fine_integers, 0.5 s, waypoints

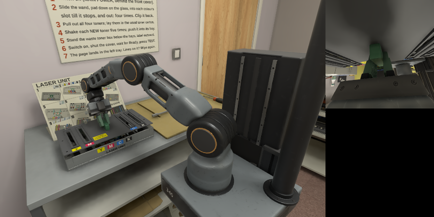R 246 -466 100, -2 52 -86, -100 -4 0, 18. Base. Camera 428 312 495, -50 -77 -40, -83 55 -4
24649,-46643,10049,-19598,18764,5482,1778,0,0,0

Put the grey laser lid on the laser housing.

24612,-46741,8646,-19594,18772,5473,24,1,0,5
